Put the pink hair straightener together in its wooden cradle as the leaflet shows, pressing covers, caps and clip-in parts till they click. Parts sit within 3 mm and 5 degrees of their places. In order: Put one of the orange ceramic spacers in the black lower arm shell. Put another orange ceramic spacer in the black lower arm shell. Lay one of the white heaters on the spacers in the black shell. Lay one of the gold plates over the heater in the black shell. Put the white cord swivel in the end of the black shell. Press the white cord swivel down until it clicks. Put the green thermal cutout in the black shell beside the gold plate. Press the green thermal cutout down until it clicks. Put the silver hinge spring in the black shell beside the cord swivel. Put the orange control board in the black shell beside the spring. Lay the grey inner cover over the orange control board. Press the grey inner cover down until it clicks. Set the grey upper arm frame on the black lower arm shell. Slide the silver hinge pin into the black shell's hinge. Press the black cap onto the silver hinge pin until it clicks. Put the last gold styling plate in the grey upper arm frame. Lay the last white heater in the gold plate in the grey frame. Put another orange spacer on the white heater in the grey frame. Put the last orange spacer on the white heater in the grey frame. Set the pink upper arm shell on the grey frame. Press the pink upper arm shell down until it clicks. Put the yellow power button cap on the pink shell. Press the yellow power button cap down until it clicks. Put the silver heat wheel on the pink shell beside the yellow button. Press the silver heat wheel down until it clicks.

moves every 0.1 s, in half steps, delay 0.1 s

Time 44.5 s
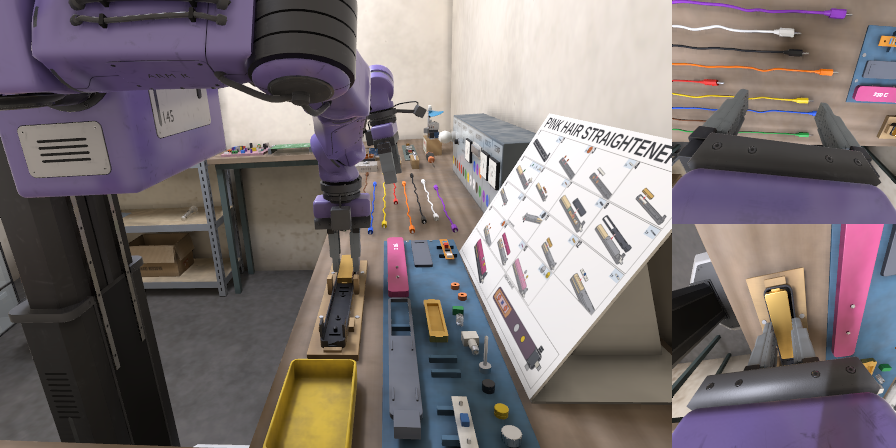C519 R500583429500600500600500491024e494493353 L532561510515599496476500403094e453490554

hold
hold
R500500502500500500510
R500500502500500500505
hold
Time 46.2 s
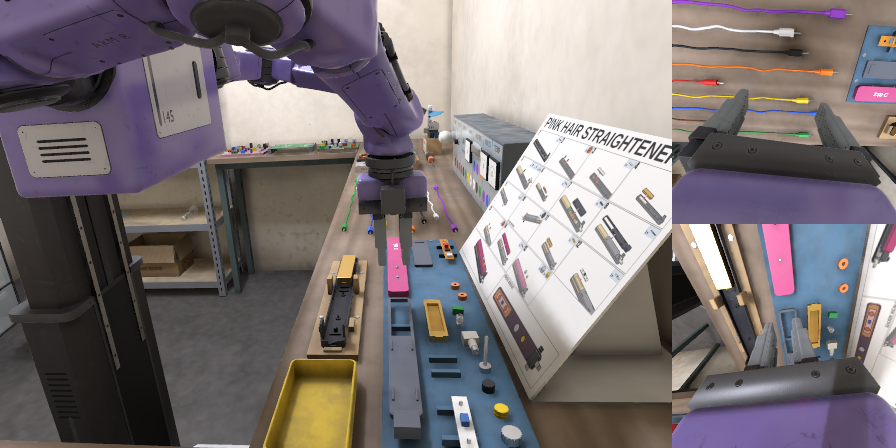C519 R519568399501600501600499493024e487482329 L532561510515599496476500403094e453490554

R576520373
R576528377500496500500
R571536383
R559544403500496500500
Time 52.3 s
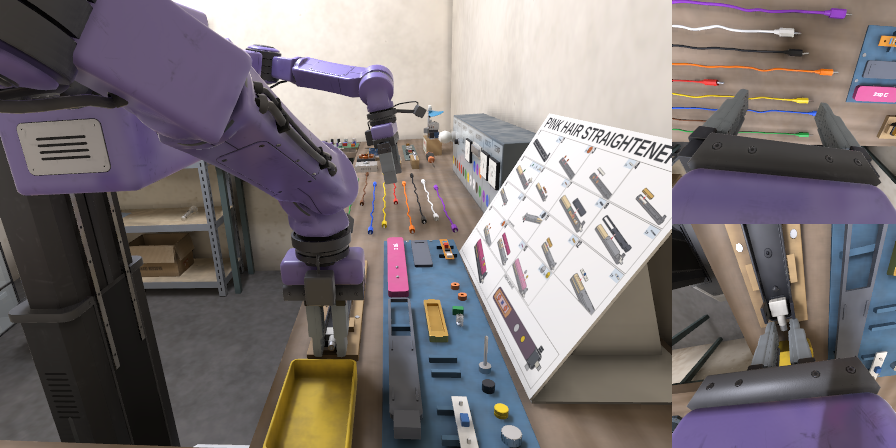C519 R493584369500600500599500489015e465486302 L532561510515599496476500403094e453489554

R500472500
R500472504
R500484506
Re502502502
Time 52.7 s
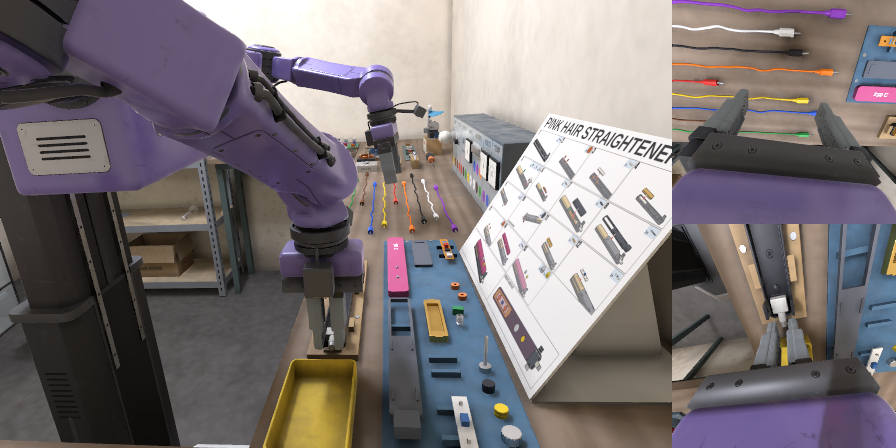C519 R493581370500600500599500489015e464485302 L532561510515599496476500403094e453489554

hold
hold
R500498500500500500486
hold
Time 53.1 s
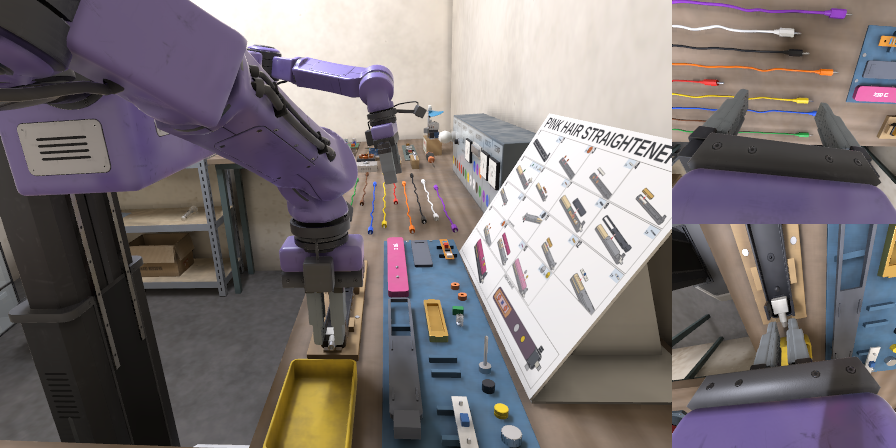C519 R493580370500600500599500489015e464485302 L532561510515599496476500403094e453489554

hold
hold
R502500504
R505500526
R506502548
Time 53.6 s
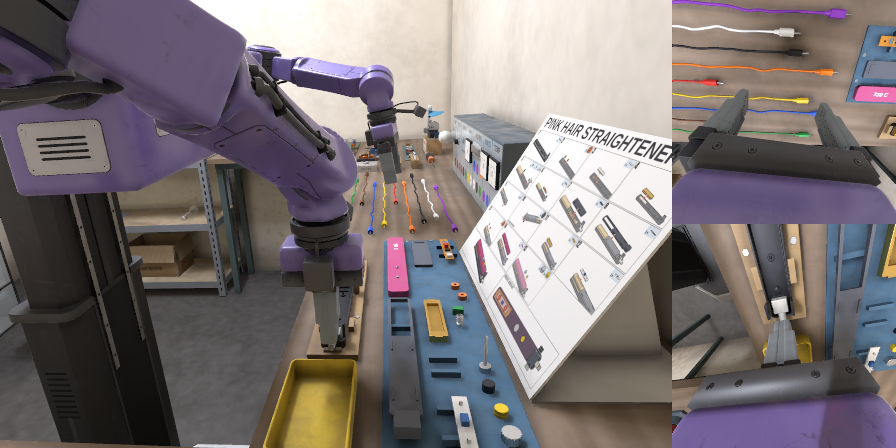C519 R493580370500600500599500489000e464485302 L532561510515599496476500403094e453489554

R506504546
R503506528
R502510510
R498512502
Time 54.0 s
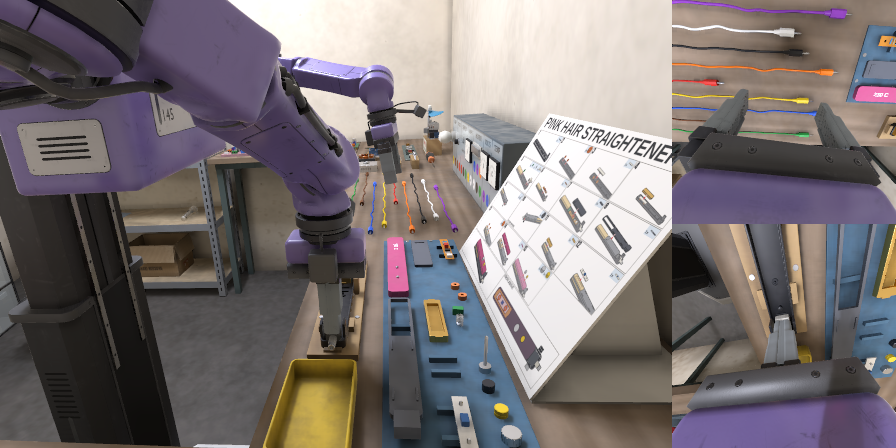C519 R494580377500600500599500489000e470486307 L532561510515599496476500403094e453489554

R498516500
R500520500
R500524500
R500530500
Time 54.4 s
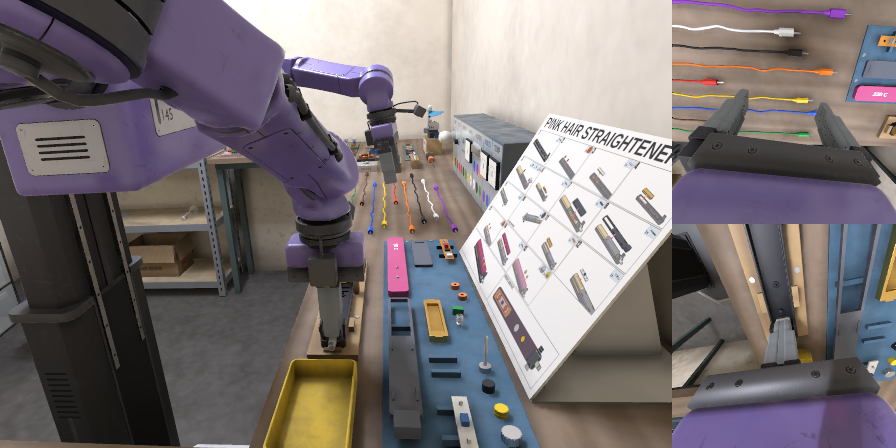C519 R494582377500600500599500489000e470486307 L532561510515599496476500403094e453489554

hold
hold
hold
hold
hold
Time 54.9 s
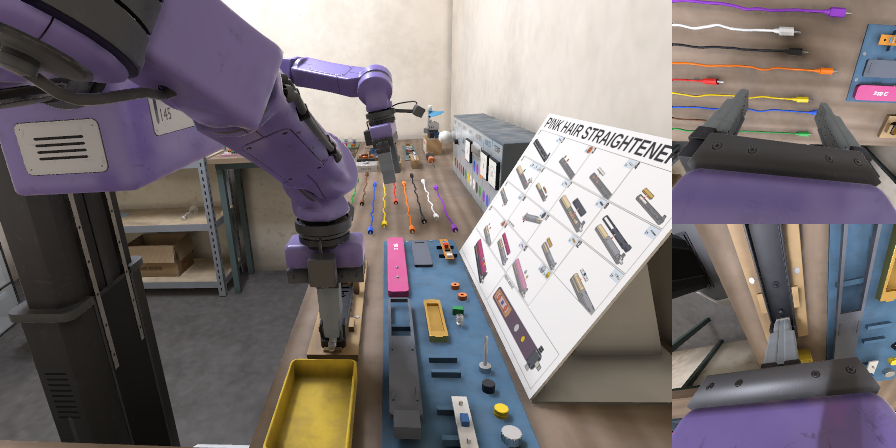C519 R494582377501600500599499489000e471486307 L532561510516599496476500403094e453489554

hold
R500516498
R500506498
R500502500
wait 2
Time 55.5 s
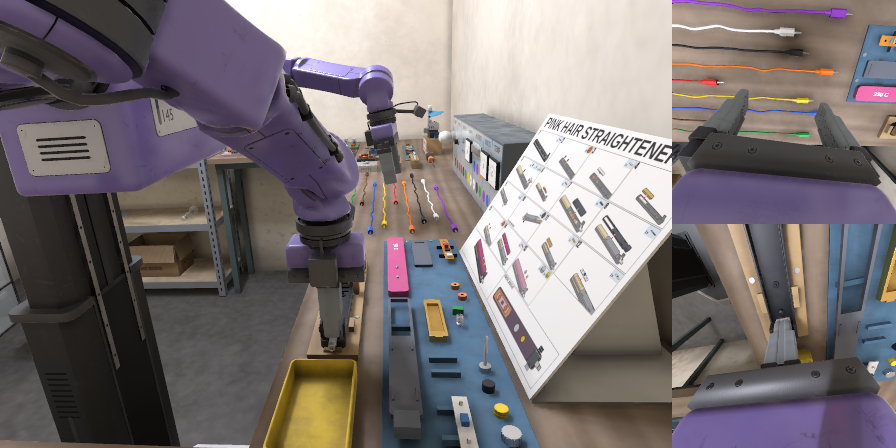C519 R494582377500600500599500489000e470486307 L532561510515599496476500403094e453489554

hold
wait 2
R500494500
R500482500
R502458500500506500500
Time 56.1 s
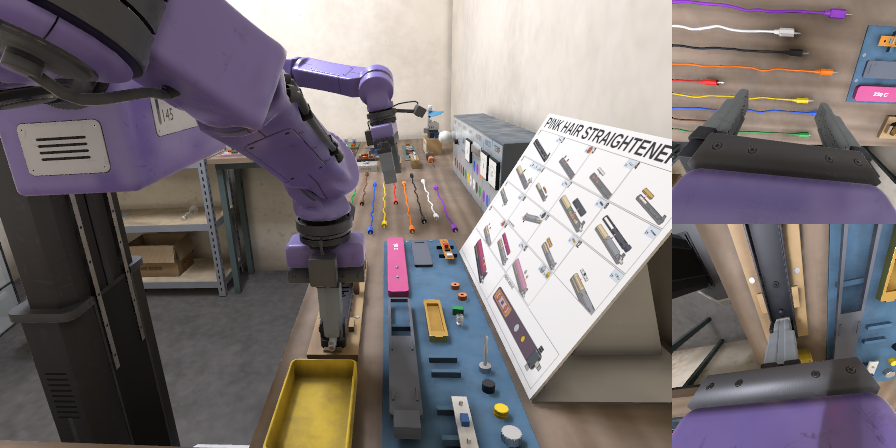C519 R494582377500600500599500489000e470486307 L532561510515599496476500403094e453489554

R502440500500514498500e481482485
R508442502502526498500
R514456505502538496500
R524472509502546496500
